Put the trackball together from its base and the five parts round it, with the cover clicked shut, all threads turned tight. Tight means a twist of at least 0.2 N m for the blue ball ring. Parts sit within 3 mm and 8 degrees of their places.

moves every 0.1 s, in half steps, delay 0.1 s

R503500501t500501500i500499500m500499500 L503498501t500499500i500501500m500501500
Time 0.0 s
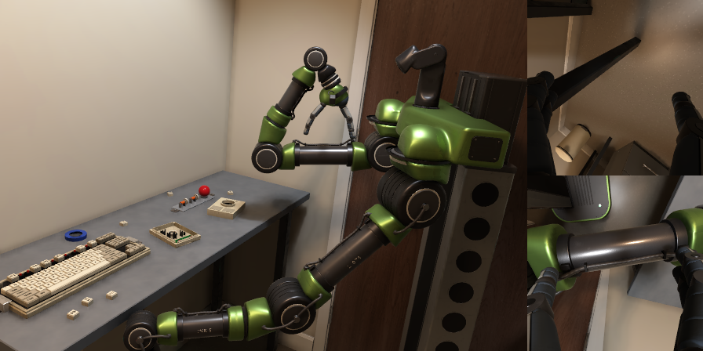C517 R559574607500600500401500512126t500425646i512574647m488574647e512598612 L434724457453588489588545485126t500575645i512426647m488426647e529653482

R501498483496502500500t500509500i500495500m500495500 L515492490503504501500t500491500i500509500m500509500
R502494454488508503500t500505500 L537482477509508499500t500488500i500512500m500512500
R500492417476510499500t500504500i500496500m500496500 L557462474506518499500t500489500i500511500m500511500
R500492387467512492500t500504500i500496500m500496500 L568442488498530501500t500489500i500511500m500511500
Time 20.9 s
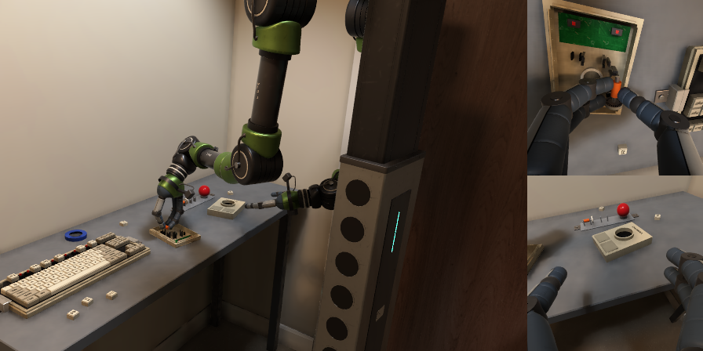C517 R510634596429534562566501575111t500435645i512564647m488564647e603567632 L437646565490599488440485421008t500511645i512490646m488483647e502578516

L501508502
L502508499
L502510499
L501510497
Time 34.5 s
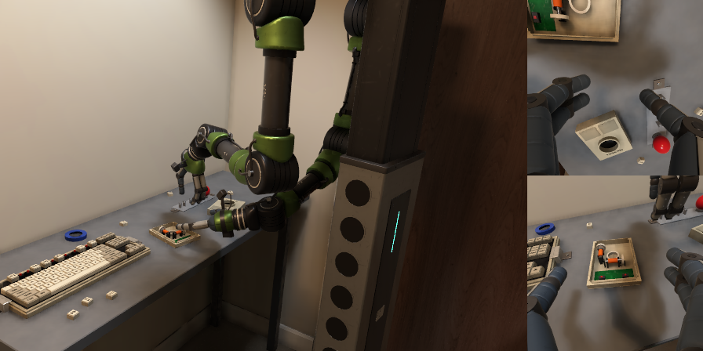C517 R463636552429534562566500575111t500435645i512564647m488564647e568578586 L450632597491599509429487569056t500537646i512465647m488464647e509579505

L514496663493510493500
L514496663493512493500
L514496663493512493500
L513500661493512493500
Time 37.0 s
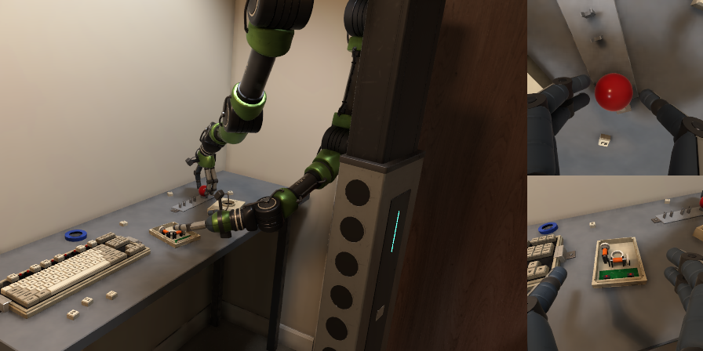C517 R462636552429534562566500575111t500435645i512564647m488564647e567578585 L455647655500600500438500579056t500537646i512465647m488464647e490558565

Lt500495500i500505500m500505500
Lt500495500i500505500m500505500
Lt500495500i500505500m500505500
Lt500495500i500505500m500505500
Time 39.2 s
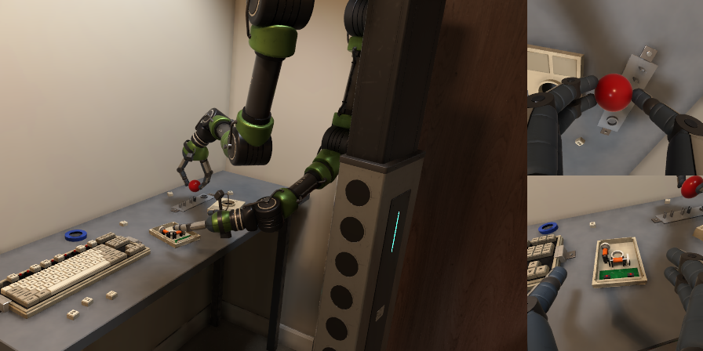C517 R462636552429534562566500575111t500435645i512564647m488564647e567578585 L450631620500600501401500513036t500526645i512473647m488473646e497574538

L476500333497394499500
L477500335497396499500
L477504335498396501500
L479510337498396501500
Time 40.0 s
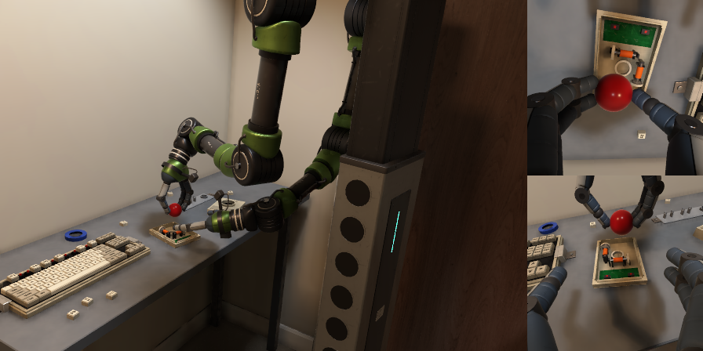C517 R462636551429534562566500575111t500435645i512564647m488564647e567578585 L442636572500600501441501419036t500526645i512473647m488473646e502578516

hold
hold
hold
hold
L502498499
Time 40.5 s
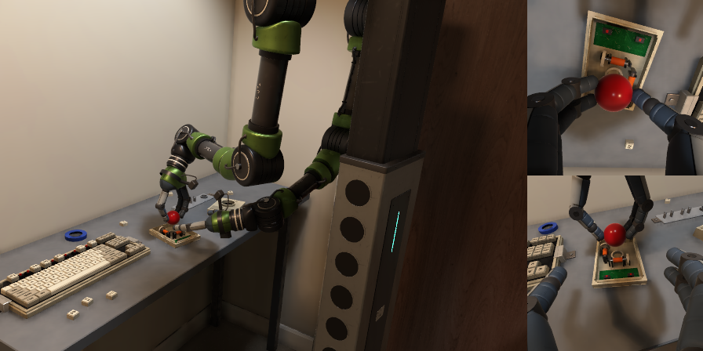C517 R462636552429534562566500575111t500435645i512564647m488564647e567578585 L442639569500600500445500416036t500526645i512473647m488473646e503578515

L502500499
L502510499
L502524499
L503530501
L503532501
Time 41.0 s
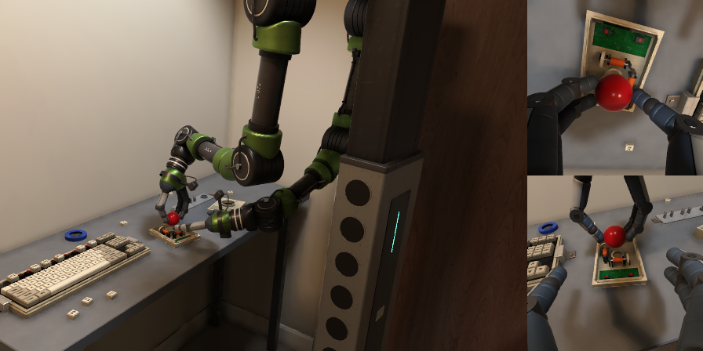C517 R462636552429534562566500575111t500435645i512564647m488564647e567578585 L442641569500600500446500416036t500526645i512473647m488473646e503578515

L503526501
L502522499
hold
L502506499
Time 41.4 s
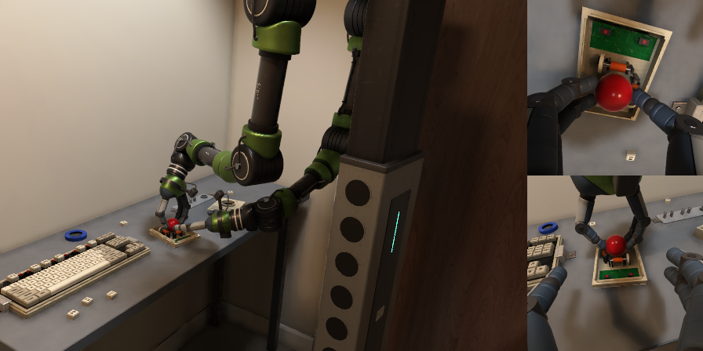C517 R462636552429534562566500575111t500435645i512564647m488564647e567578585 L442646569500600500445500416036t500526645i512473647m488473646e502578515

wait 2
Lt500493498i500507498m500507498
L502502499t500498500i500503500m500502500
L502500499t500501500i500499500m500499500
L502498499t500502500i500498500m500498500
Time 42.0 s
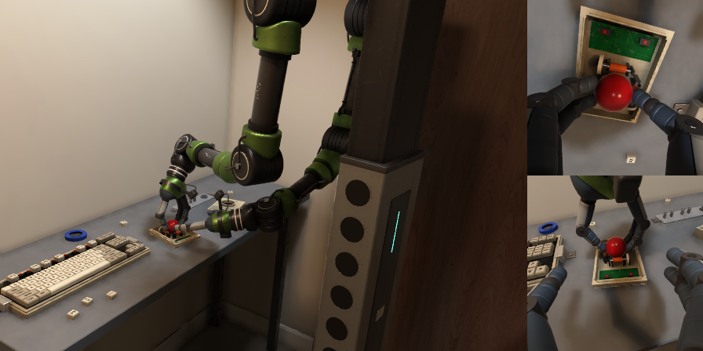C517 R462636552429534562566500575111t500435645i512564647m488564647e567578585 L442647569500600500445500416037t500527645i512473647m488473646e502578515

L502492499t500503500i500497500m500497500
L502482499t500504500i500496500m500496500
L503464501t500512500i500488500m500488500
L506446506500502500500t500520501i500481500m500481500
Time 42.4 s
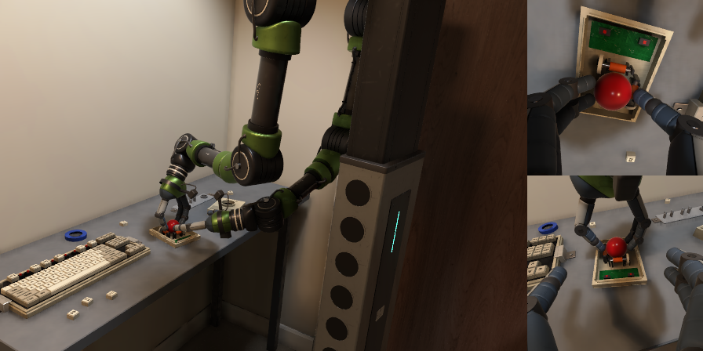C517 R462636552429534562566500575111t500435645i512564647m488564647e567578585 L442646569500600500445500416043t500530645i512470647m488470647e502578515

L521432530500518500500t500526501i500475500m500475500
L540428557500538500500t500524500i500476499m500477499
L563444593500560500500i500484499m500484499
L577466617500576500500t500508499
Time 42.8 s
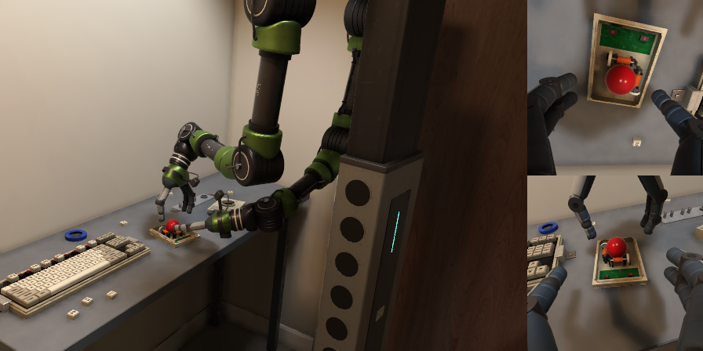C517 R462636551429534562566500575111t500435645i512564647m488564647e567578585 L444636573500600500439500421092t500555646i512446647m488446647e503578515

L587486632500586500500m500497500
L592494636500590500500
L593498638502590499500t500501500
L593500638502590499500
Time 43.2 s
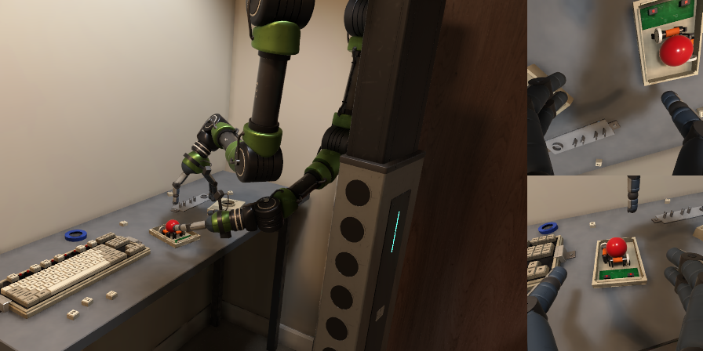C517 R462636552429534562566500575111t500435645i512564647m488564647e567578585 L457632593499600499410499456107t500562645i512438646m488438646e503578520

L592504636502590499500
L589508631502588499500
L573522610502572499500
L554534579502554499500
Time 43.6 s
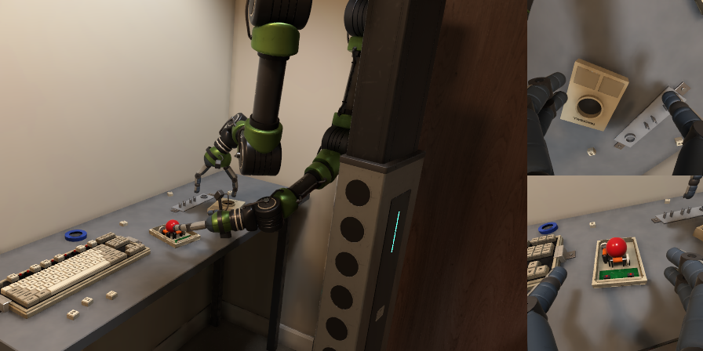C517 R462636552429534562566500575111t500435645i512564647m488564647e567578585 L472633615499600499400499505108t500563645i512438646m488438646e504576529

L531532546502530499500
hold
hold
L502502499502502499500
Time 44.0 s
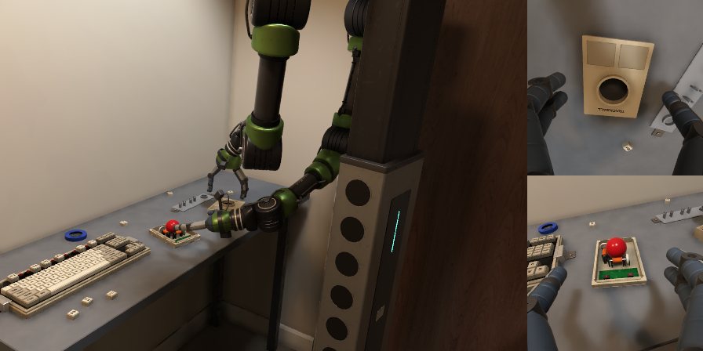C517 R462636552429534562566500575111t500435645i512564647m488564647e567578585 L478637625499600499404500527108t500563645i512438646m488438646e505575535

hold
hold
hold
L500516500
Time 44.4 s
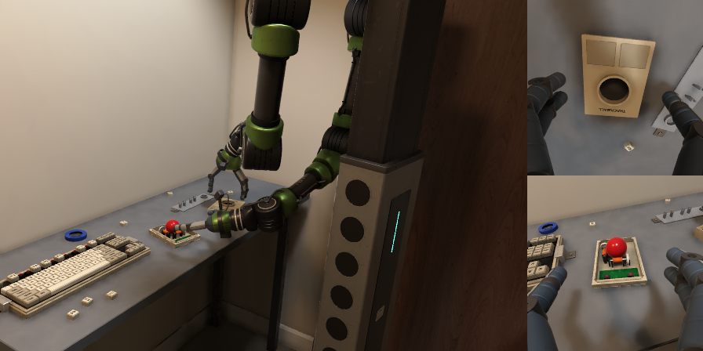C517 R462636552429534562566500575111t500435645i512564647m488564647e567578585 L479638625500600500404500529108t500563645i512438646m488438646e505575535

L500534500
L499548498
L499552498
L501550497
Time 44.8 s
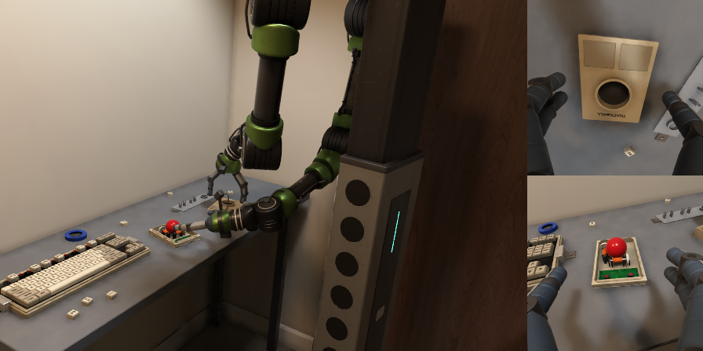C517 R462636552429534562566500575111t500435645i512564647m488564647e567578585 L478642625500600500404500529108t500563645i512438646m488438646e504575535

L502546499
L502538499
L502528499
L502516499
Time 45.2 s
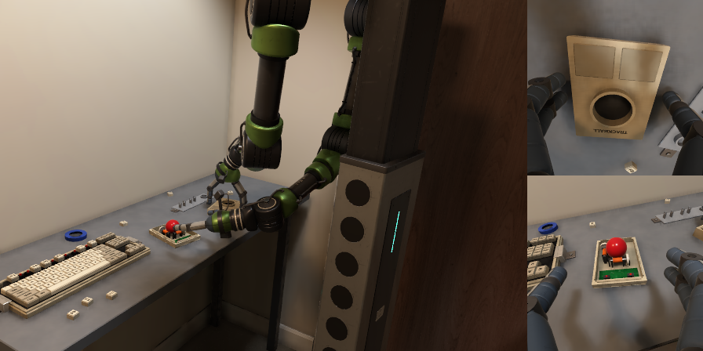C517 R462636552429534562566500575111t500435645i512564647m488564647e567578585 L478649625500600500404500529108t500563645i512438646m488438646e504574537

hold
hold
hold
Lt500495500i500505500m500505500
Lt500494500
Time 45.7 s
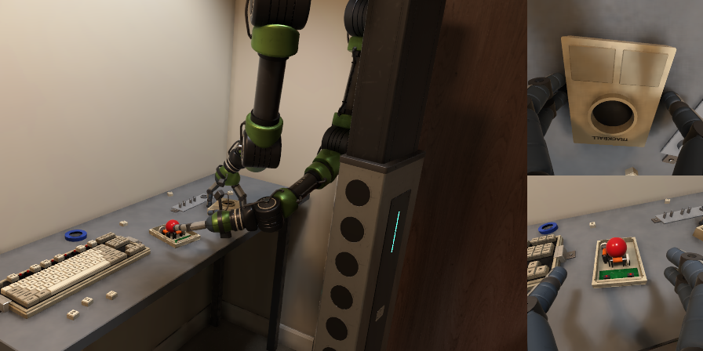C517 R462636552429534562566500575111t500435645i512564647m488564647e567578585 L478652625500600500404500529108t500563645i512438646m488438646e504574537

Li500506500m500505500
Lt500494500i500506500m500505500
Lt500494500i500506500m500506500
Lt500494500i500506500m500506500
Lt500498500i500502500m500501500
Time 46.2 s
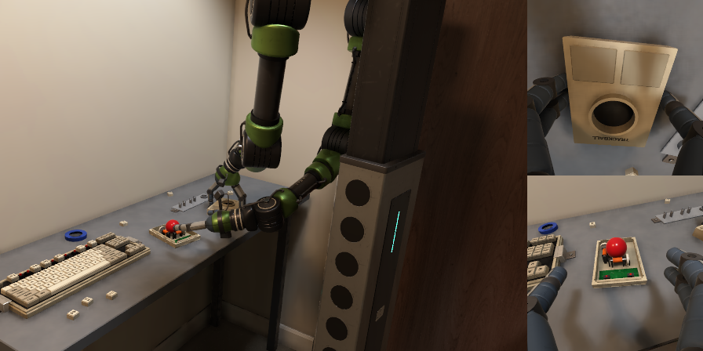C517 R462636552429534562566500575111t500435645i512564647m488564647e567578585 L478652625500600500404500529093t500555645i512446646m488446646e504574537

Lt500480500i500516501m500515501
Lt500460495i500531499m500530499
Lt500447487i500542495m500542495
L502496499i500542494
L502486499t500448486i500544493m500544493
L502472499i500545493
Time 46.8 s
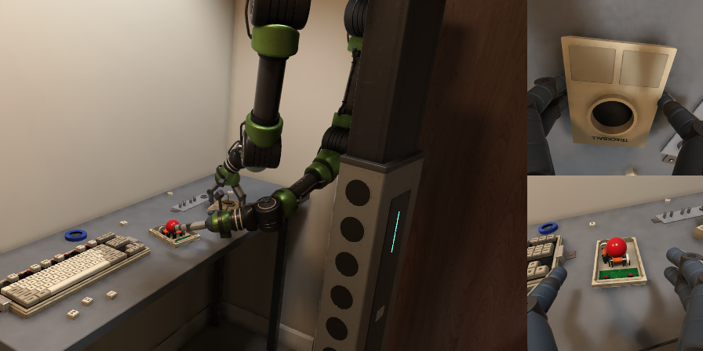C517 R462636552429534562566500575111t500435645i512564647m488564647e567578585 L478652625500600500404500529089t500552645i512446646m488446646e504574537

L499442494500496500500
L492414484500490500500
L475402456500476500500
L456408426500460500500
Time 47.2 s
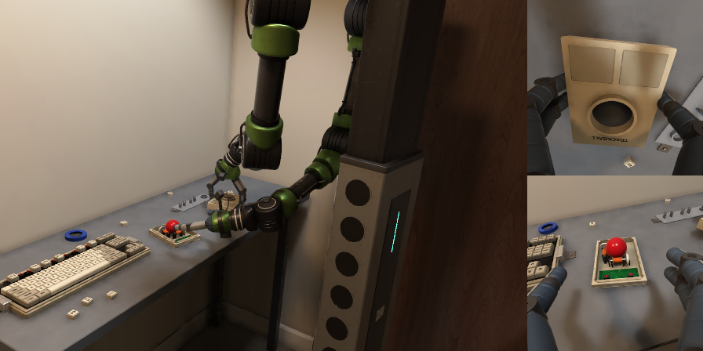C517 R462636552429534562566500575111t500435645i512564647m488564647e567578585 L478645625500600500404500527089t500552645i512446646m488446646e504575535

L438436397500442500500
L428464380500432500500
L423486369498424501500
L421496365498422501500
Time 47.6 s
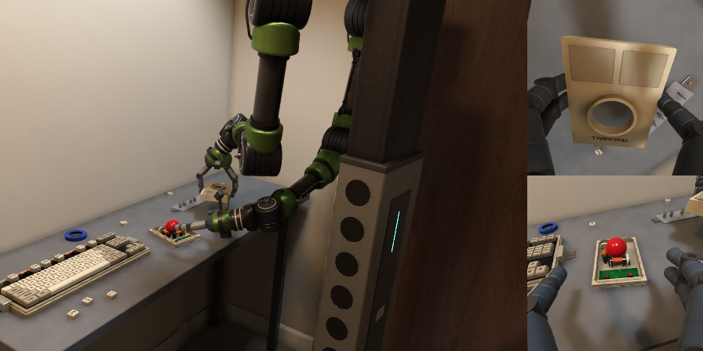C517 R462636552429534562566500575111t500435645i512564647m488564647e567578585 L469633611500600501400500500089t500552645i512446646m488446646e504577526

L420500364498422501500
L420500364498422501500
L419502366498422501500
L422508372498426501500
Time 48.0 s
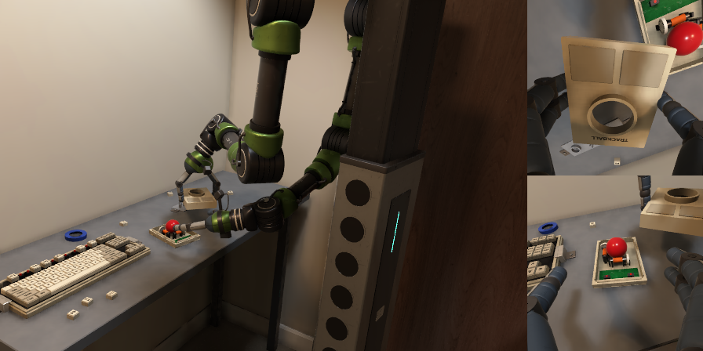C517 R462636552429534562566500575111t500435645i512564647m488564647e567578585 L456632589500600501409501458089t500552645i512446646m488446646e504578516

L437524395498438501500
L456536421498456501500
L476532454498474501500
hold
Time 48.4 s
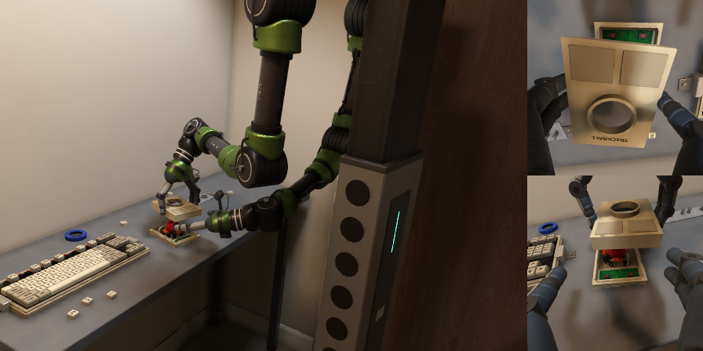C517 R462636552429534562566500575111t500435645i512564647m488564647e567578585 L444635571500600501431501428089t500552645i512446646m488446646e505579512

hold
hold
hold
hold
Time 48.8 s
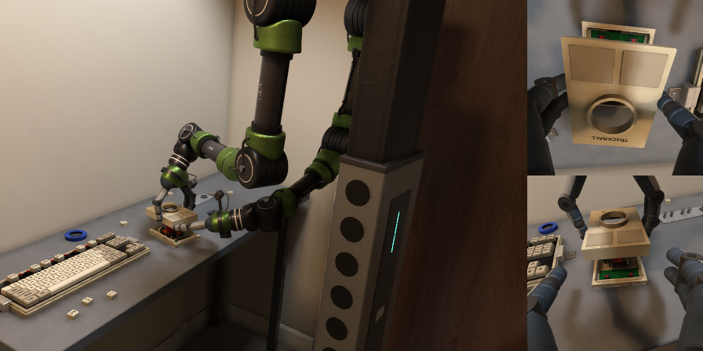C517 R462636552429534562566500575111t500435645i512564647m488564647e567578585 L443638568500600500435500424089t500552645i512446646m488446646e505579512

hold
L503498501
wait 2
L512516493
L521534485
L523548484502500499500
L516550488
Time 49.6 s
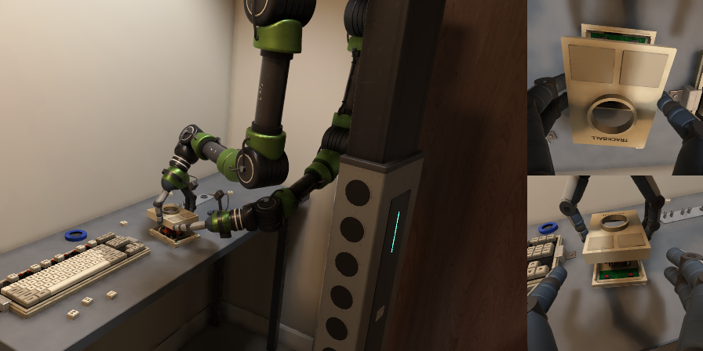C517 R462636552429534562566500575111t500435645i512564647m488564647e567578585 L444640568500600500434500424089t500552645i512446646m488446646e506579511

L508542495
L505534497
L502528499
L502528499
